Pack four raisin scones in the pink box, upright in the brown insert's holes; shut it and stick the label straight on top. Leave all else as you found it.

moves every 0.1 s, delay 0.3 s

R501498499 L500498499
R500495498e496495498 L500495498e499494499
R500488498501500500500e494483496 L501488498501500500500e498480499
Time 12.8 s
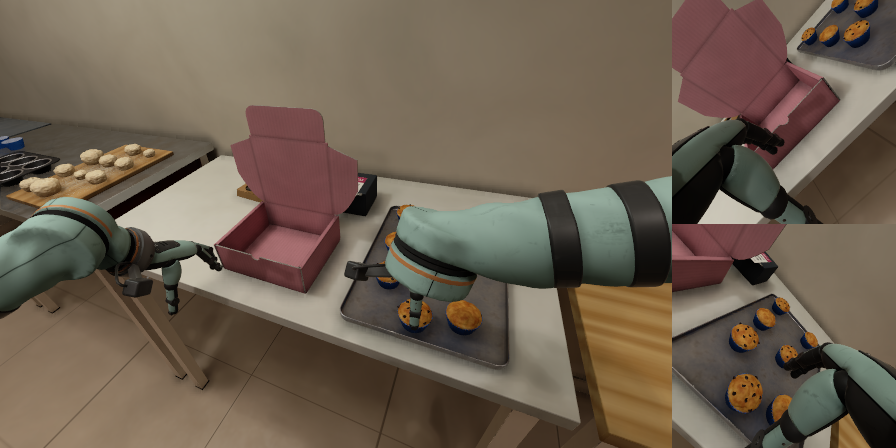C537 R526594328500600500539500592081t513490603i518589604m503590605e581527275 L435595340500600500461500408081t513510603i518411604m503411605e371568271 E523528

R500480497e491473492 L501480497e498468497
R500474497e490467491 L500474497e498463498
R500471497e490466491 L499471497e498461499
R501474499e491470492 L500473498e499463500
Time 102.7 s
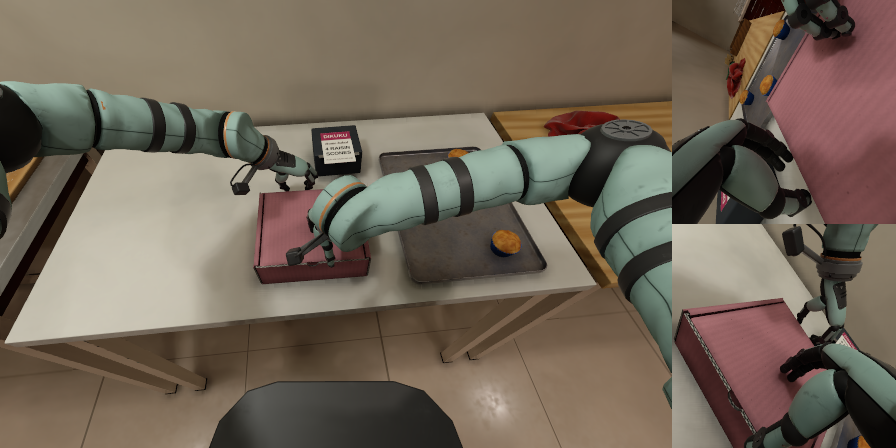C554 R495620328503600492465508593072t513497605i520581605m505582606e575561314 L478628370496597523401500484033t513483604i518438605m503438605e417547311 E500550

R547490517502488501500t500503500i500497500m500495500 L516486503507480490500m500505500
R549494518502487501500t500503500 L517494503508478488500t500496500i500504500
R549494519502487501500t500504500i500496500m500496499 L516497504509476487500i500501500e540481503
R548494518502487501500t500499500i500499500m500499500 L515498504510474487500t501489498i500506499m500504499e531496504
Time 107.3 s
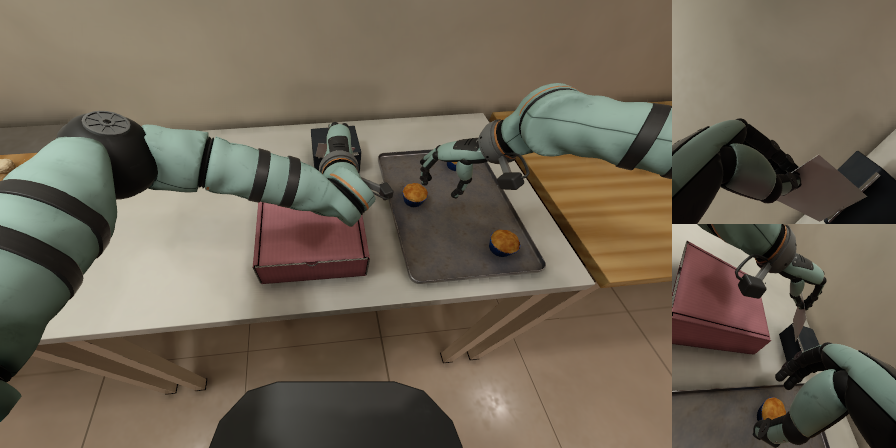C554 R549607350500600500423500564045t512511605i520568605m505568605e619549287 L500604374492572569508569428000t513465604i518458605m503454605e439559315 E500550

L478499452504501501500e470551475
L482499461504500500500e479541477
L487499472e487528482
L493500485i499506498m501503499e494515490
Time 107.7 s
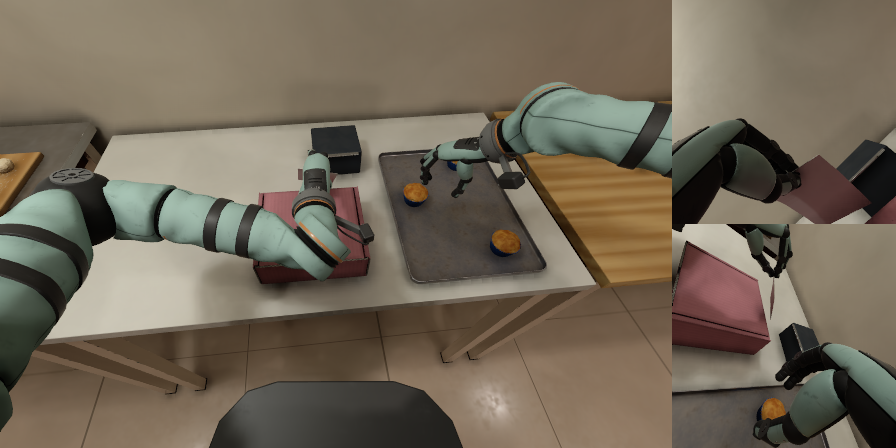C554 R549607350500600500423500564045t512511605i520568605m505568605e619549286 L491603352493568573506573432000t513465603i518458605m503454605e423575310 E500550

Le498505497
L499499499501500500500
R499498499
hold
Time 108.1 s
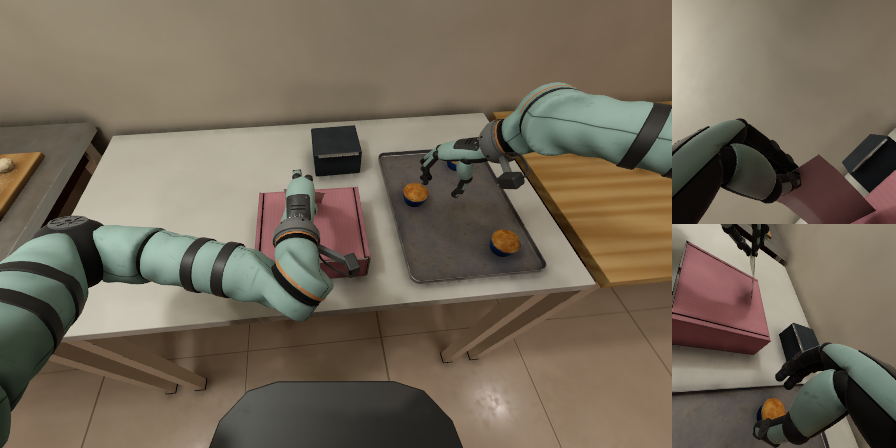C554 R549607350500600500423500564045t512511605i520568605m505568605e619549287 L487603343493567574506575434000t513465603i517457605m504454605e417588302 E500550

hold
hold
L500499498
hold
L499499498
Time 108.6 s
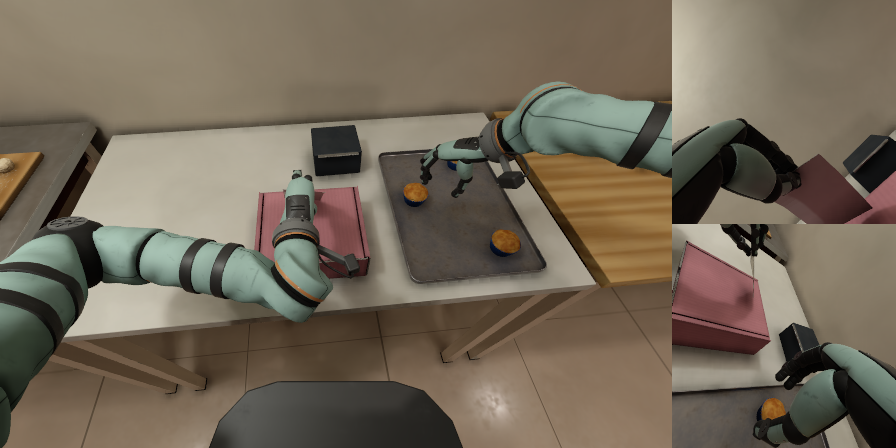C554 R549606350500600500423500564045t512511605i520568605m505568605e619549287 L487602343493566575506575434000t513465604i517457605m504455605e417588302 E500550

hold
hold
Lt500493497i500507497m500503498
R493499499500498500500 L499499500500499498500
R482501500500496500500 L500499502501497493500
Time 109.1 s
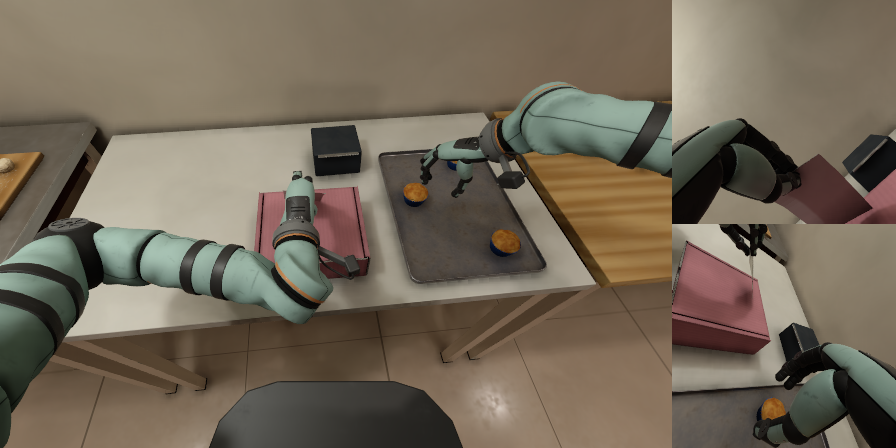C554 R549606350500600500423500564045t512511605i520568605m505568605e619549287 L487603342493566575506575434000t513465604i517457605m504455605e417588301 E500550

R469503502500494500500 L500500502501496491500e504515492
R457505503501492500500 L500503502501496491500t500492498i499505498
R450506503501490500500 L500509497501497494500
R447506502500490500500 L500516488e502520485
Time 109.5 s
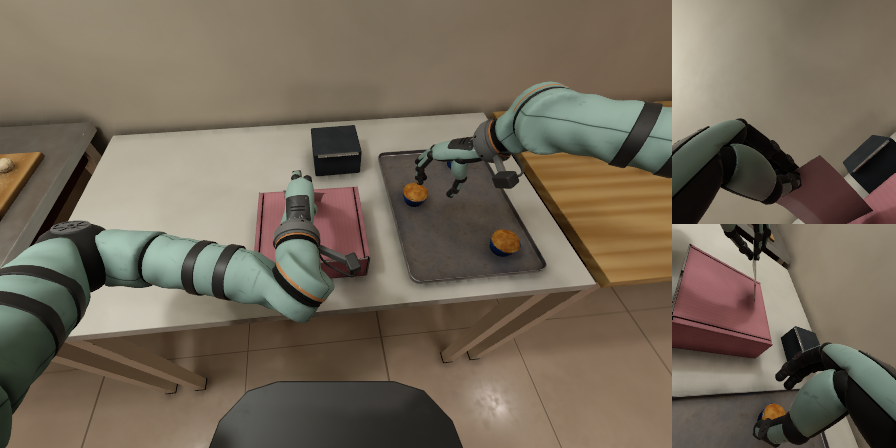C554 R545607351500600500421500562045t512511605i520568605m505568605e617550289 L487603343495566575511575435000t513466603i518458605m504455604e417590301 E500550

R448506502500490500500 L500521483500500499500e501523482
R448506501501490500500 L501523482499500499500e501518485
R448507501501491500500 L501523484497500500500e501513489
R449508500500492501500 L501522487496500500500e500509491
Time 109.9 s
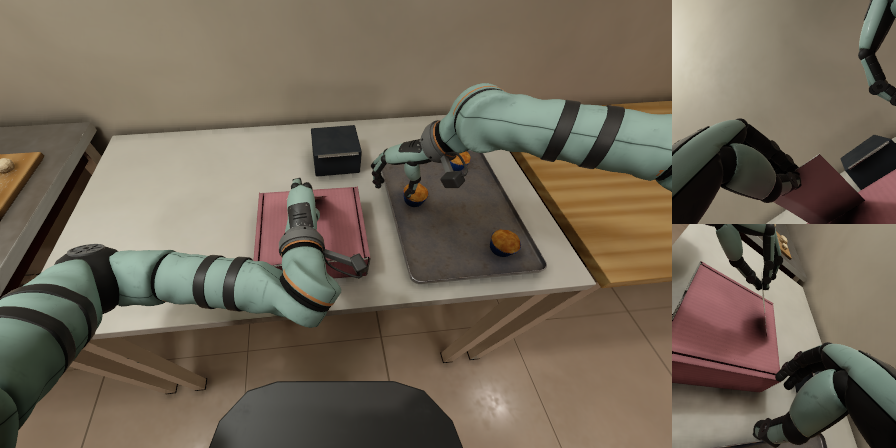C554 R525610352500600500413500550045t512511605i520568605m505568605e605555301 L487608341497566575521574436000t512465604i517457605m504455604e419599295 E500550

R451511498500495501500 L500519491496500499500t500496499i500503499m500502499
R453514496501498500500 L500513495495500499500t501500500i500501500m500501500
R465517495 L500507497496500500500t500501500i500499500m500499500
R482519496 L500502498t500502500i500498500m500498500
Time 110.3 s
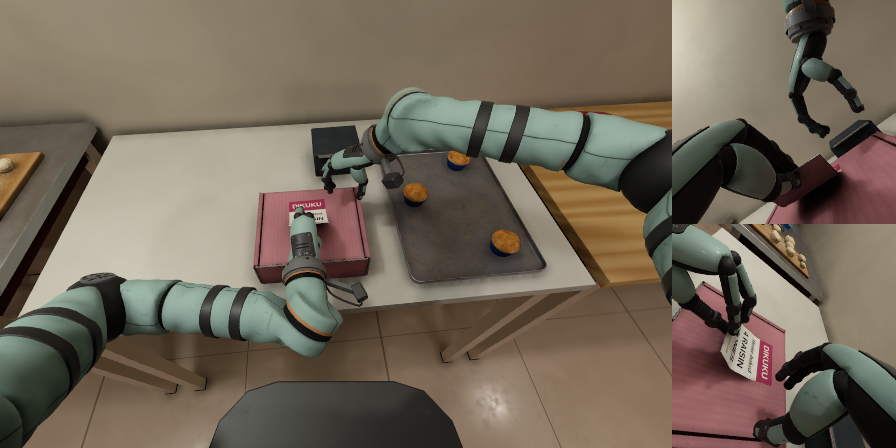C554 R502614353500600499407501537045t512511605i520568605m505568605e587560311 L488618335498568573521572433000t512465604i517457605m504455604e419605290 E500550

R495517498 Lt500502500i500497500m500497500
R501513500 Lt500503500i500497500m500496500
R501508499 Lt500507500i500492500m500495501
Lt500508500
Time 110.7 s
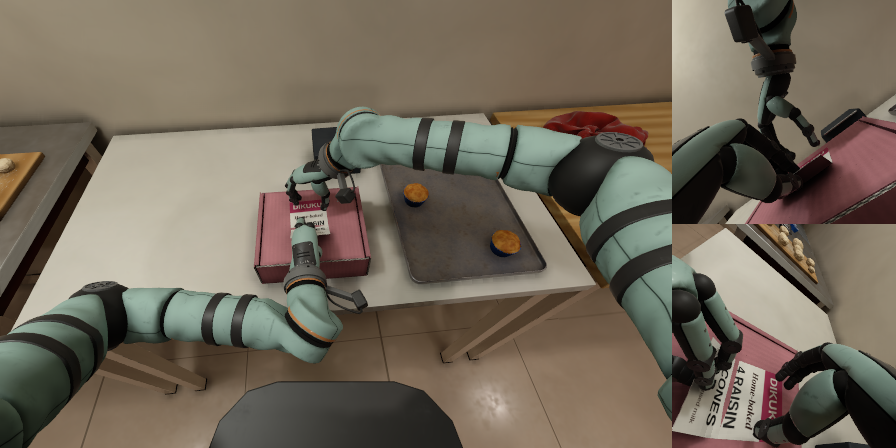C554 R487622352501600500406501535045t512511605i520568605m505568605e574566314 L488623333498572569522568430000t513467604i517456606m504454604e420607288 E500550

Rt501500499 Lt501507500
Ri500501500 Lt501505500
hold
L501498494
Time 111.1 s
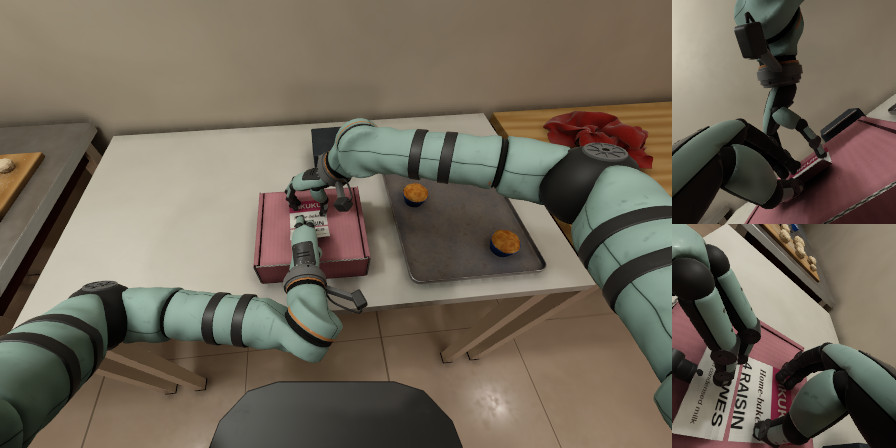C554 R486626352500600500406500535045t512510605i520567605m505568605e573568313 L488623334498572569522568430011t512473604i517450606m504449605e419607288 E500550

Ri500502500 L502497487t501500500e501510490
R501502499t500500501 L498495483499502501500t500497500e496510488
L492492482497504502500e487501493
Rm501500501 L485488487494507504500
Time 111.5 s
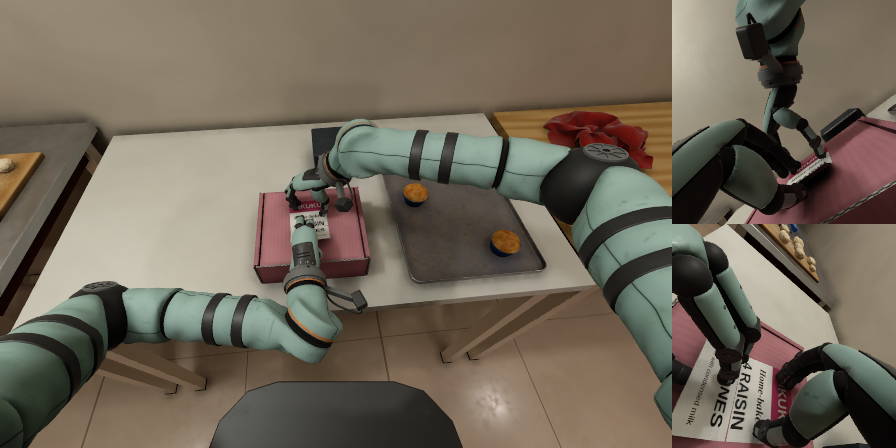C554 R486626352500600500406499535044t513511604i520567605m505568605e573568313 L488623333498572569522568430017t513477604i517447606m504448605e420607288 E500550

L479485494492511505500
L474484499490512506500t500506500i500494500m500493500
Rt499500500i500499500 L471483501489512506500t500511500i500488500m500487500e456452511
R502502497m500501501 L474485503491510504500t500516500i500484500m500483500e460449509
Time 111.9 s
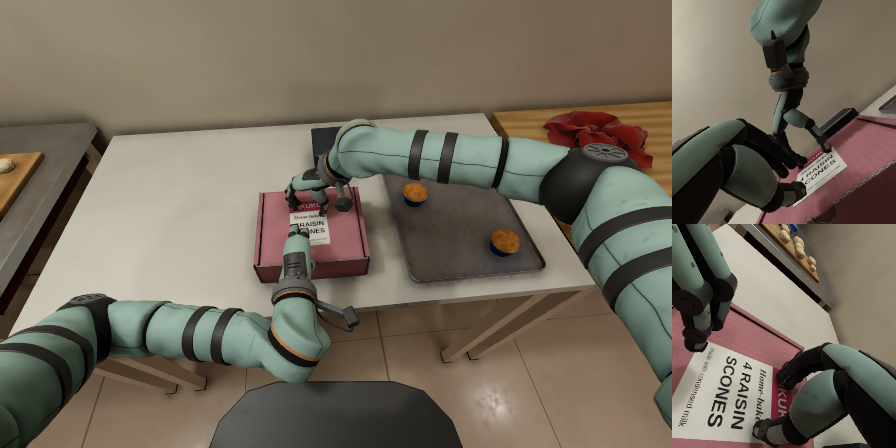C554 R486626352500600500406500535045t513511605i520569605m505568605e573568314 L485620326500576565515565425014t513475604i517447606m504448605e414608285 E500550

R502502494m500502501 L480490504494507503500t500513500i500487500e470460502
R502502492 L485492505495505502500e477477493
R503501490 L489493504495505501500e482521466
R502501490t501500499 L486493505496504501500e489551444
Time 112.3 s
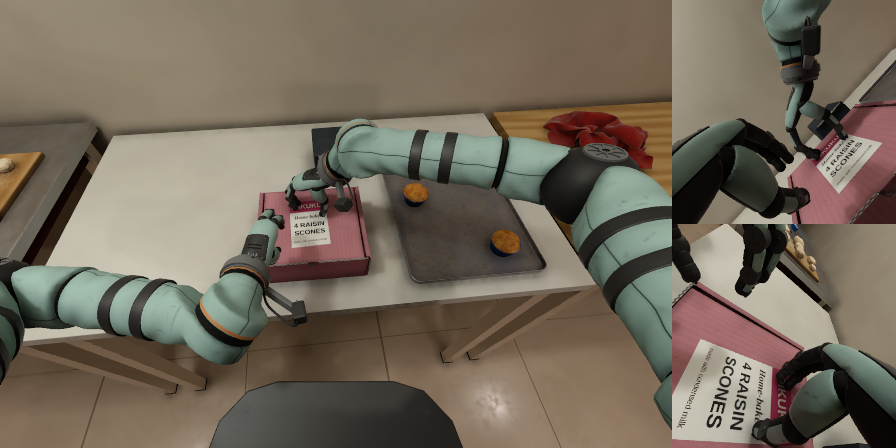C554 R486626352500600501407500536045t513510605i520568605m505567605e573568313 L474614326505585553495553416035t513484604i517437606m504436605e396588289 E500550

R502501489m501500501 L476492508496504502500e488532451
R502501485 L466491514493506503500e471482474
R503501481 L459489520491509503500e461445487
R503501480m501499501e507497499 L456487522490509502500e464433487
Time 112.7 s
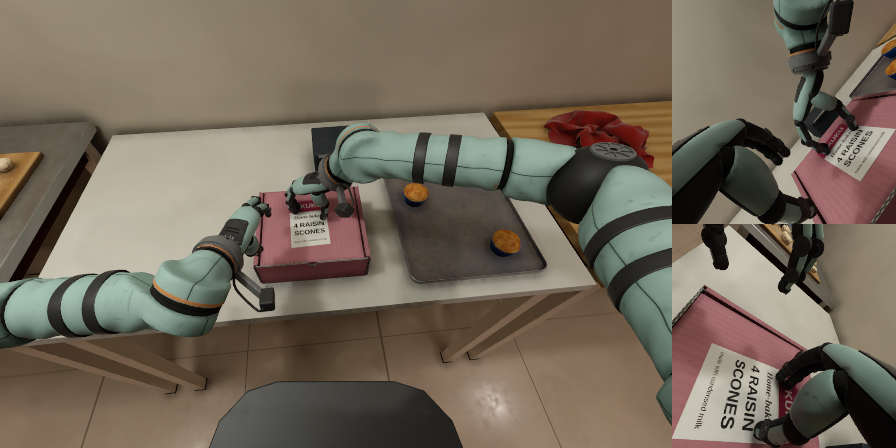C554 R486626349500600501407500536045t512511605i520568605m505569605e575568313 L467611328507589546487546412050t513492604i517429606m504430605e388594275 E500550

R504501480t500500501e507497499 L460487520490509502500
R504501480 L469488515492507501500
R503501482 L480491509495504500500
R503501489 L491495504
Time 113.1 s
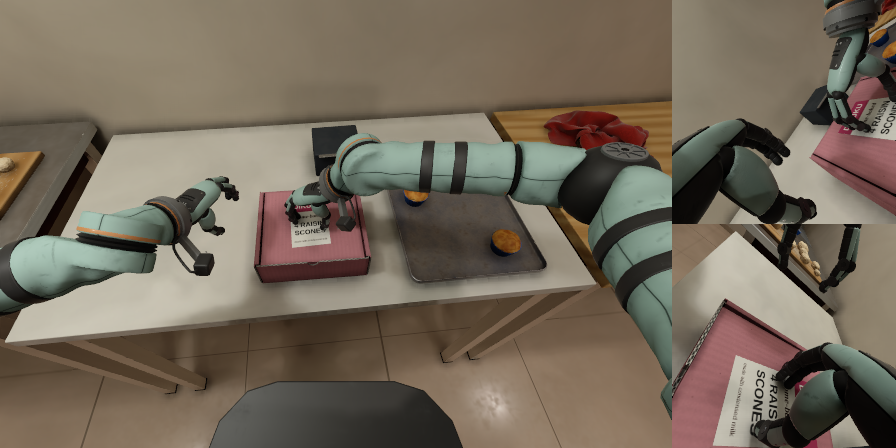C554 R487626342500600501407499536045t512511604i520568605m505569605e578567313 L450607336508594533475534409050t513492604i517429606m504430605e374575266 E500550

hold
hold
Rm500499500
hold
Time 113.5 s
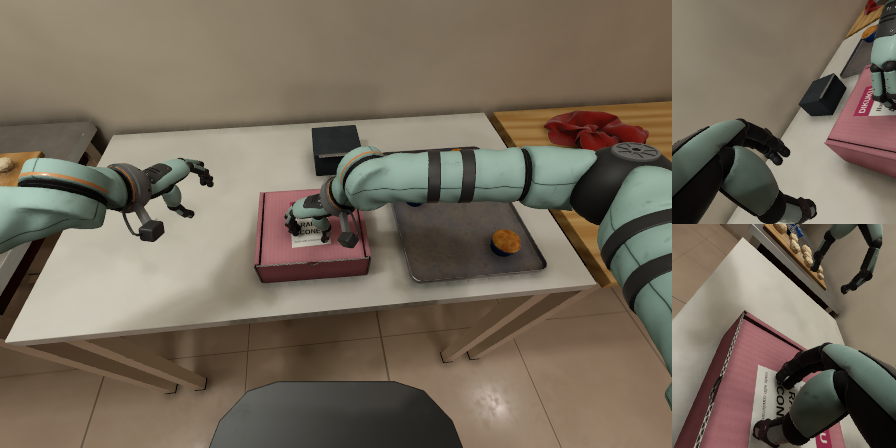C554 R488626336500600501407499536045t512511605i520568605m506569606e580567312 L440604340509597524468526409050t513492604i517429606m504430605e370562263 E500550

Rm500499500
L503498499
hold
Rm500498500
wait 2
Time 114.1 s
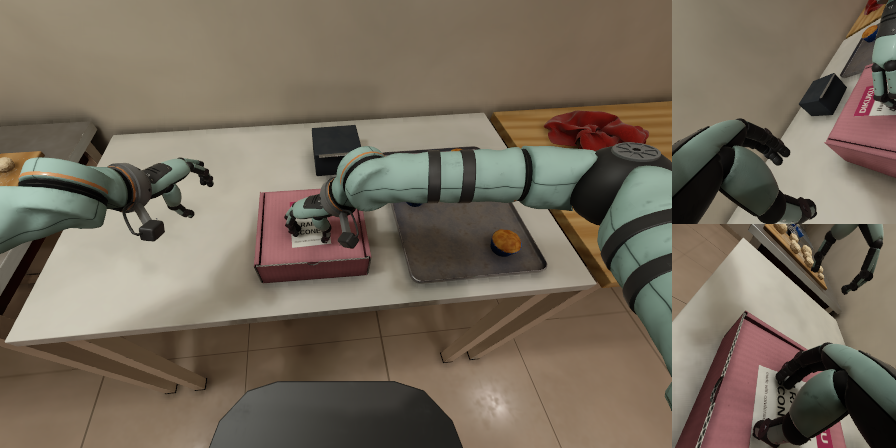C554 R488626336500600501406500535045t512511605i520568605m505569605e580567312 L440604340509597524468526409050t513492604i517429606m504430605e370562263 E500550

R503485499 Lt500503500i500497500m500496500
R506471500500502500500t500497499i500503500m500501500 Lt500509500i500492500m500491500
R518467503501506501500t500491500i500509500m500509500 Lt500514500i500487500m500486500
R531469507502511502500t500486500i500514500m500515500 Lt500516499i500486499m500484500
R539478509502514503500t500483499i500514500m500518500 Li500490498
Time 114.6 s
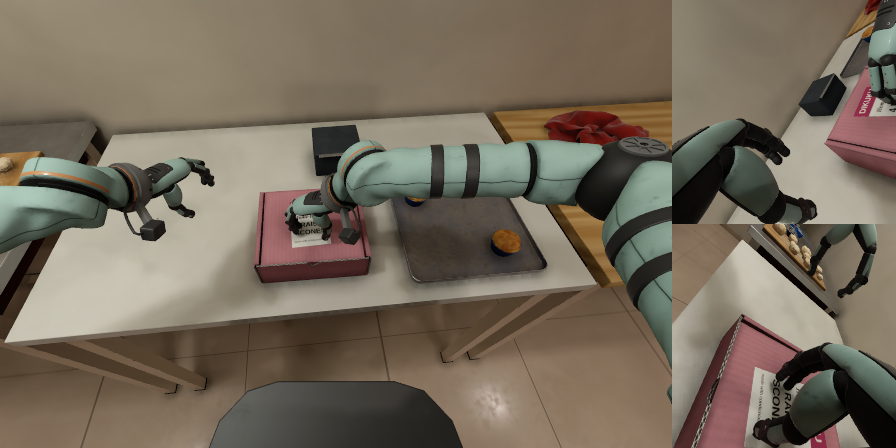C554 R488622336500600500407500536044t512511605i520568605m505567605e581565312 L440604340509597524468526409053t513493604i517428606m504428605e370562263 E500550

R543486510502516504500t501487499i500510500m500514500
R544490510502517504500i500506499
R543491511503517503500i500504499
R543492511503516502500t500499500
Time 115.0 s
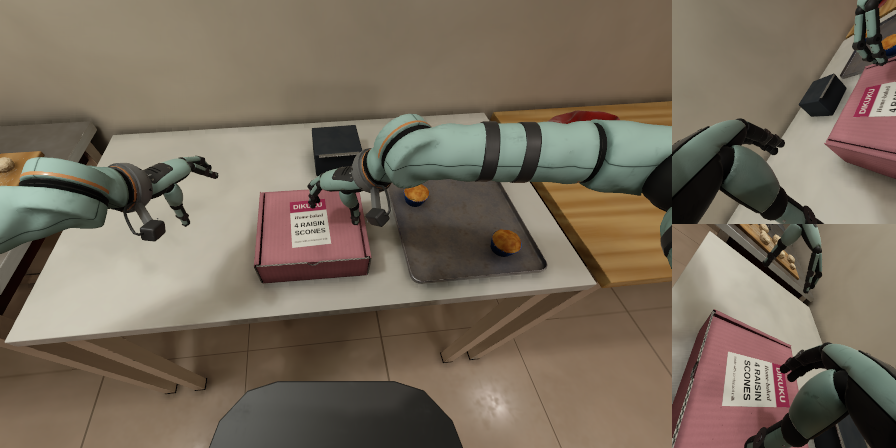C554 R502611339496600504415495552076t512495604i520584605m506584606e592557309 L440604340509597524468526409081t513510603i518413605m504411606e370562263 E500550

R543491510503516503500t500499500
R543490510503516503500
R541491509502515503500
R531493507502512502500
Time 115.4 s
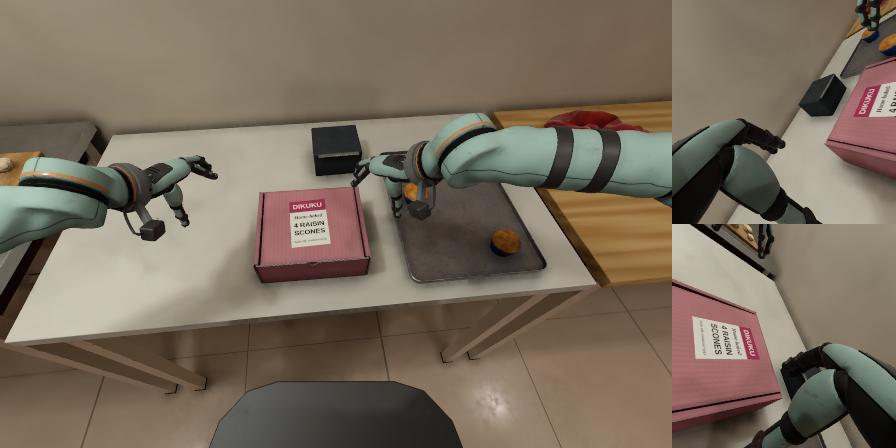C554 R521607345493599509431488572081t513490603i520588605m506589606e607556299 L440604340509597524468526409081t513511603i517414605m504410605e370562263 E500550

R520495505502508501500
R510497502501504501500
R503498500500502500500
hold
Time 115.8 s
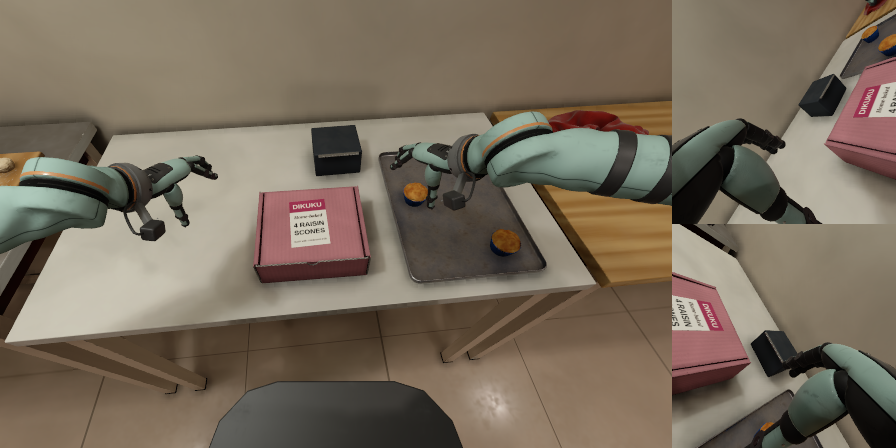C554 R536604349491599515448483584081t513489603i520589604m506589606e617554290 L440604340509597524468526409081t513511603i517414605m504410605e370562263 E500550

hold
hold
hold
hold
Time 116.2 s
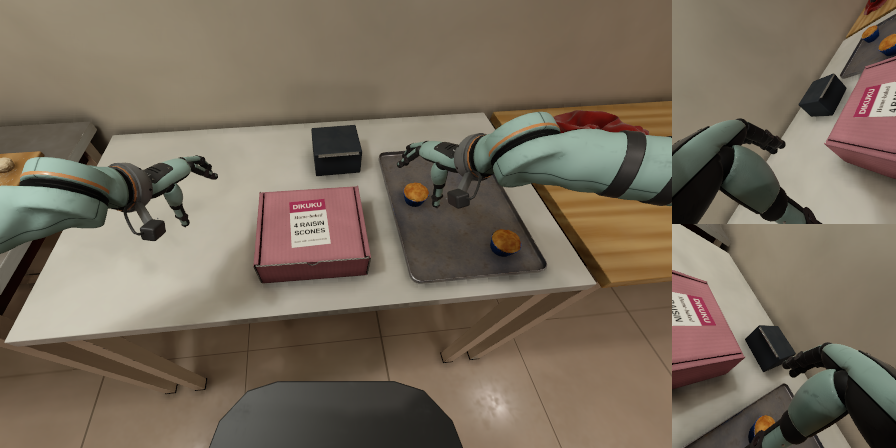C554 R538604350491599515450483585081t513489603i520589604m506589606e619553288 L440604340509597524468526409081t513511603i517414605m504410605e370562263 E500550

R501498499
L499499499
hold
L500498499
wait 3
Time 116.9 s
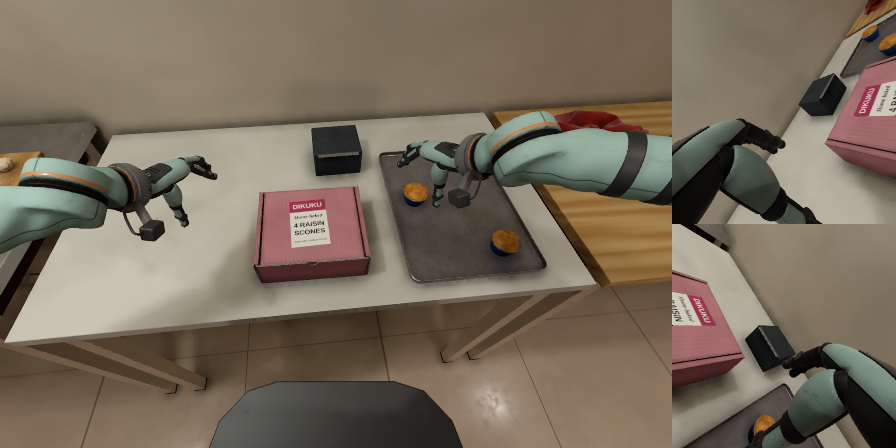C554 R538604350491599515450483585081t513489603i520589604m506589606e619553288 L440604340509597524468526409081t513511603i517414605m504410605e370562263 E500550

hold
R500499499
hold
hold
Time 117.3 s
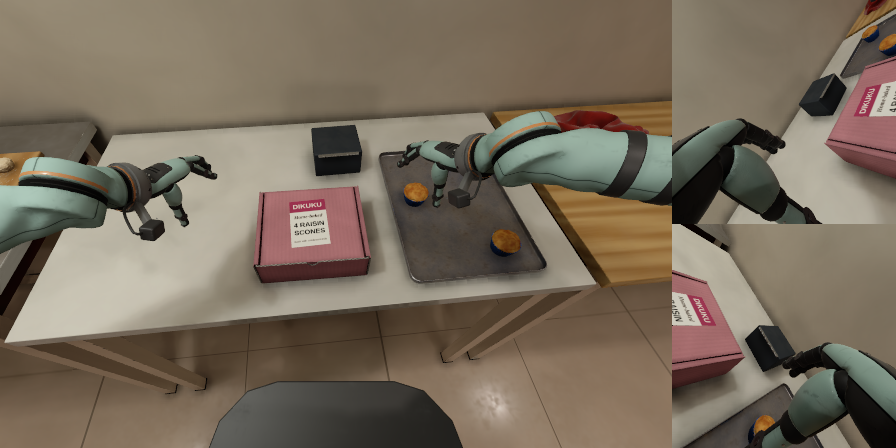C554 R538604350491599515450483585081t513489603i520589604m506589606e619553288 L440604340509597524468526409081t513511603i517414605m504410605e370562263 E500550

hold
hold
hold
hold
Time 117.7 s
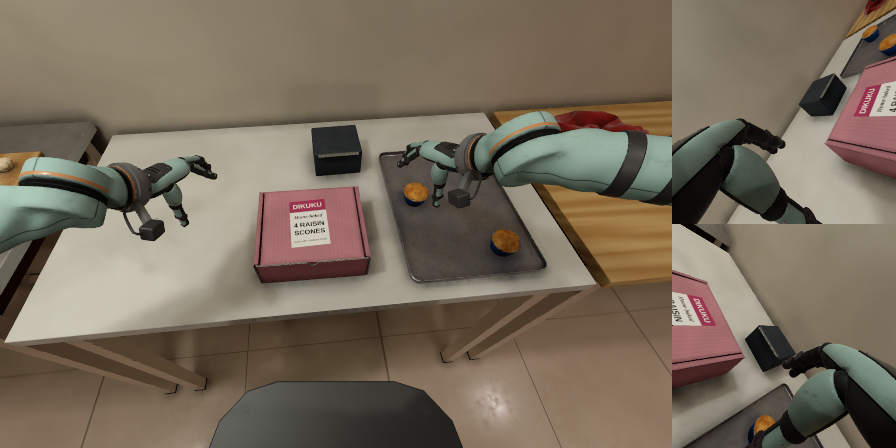C554 R538604350491598515450483585081t513489603i520589604m506589606e619553288 L440604340509597524468526409081t513511603i517414605m504410605e370562263 E500550

done
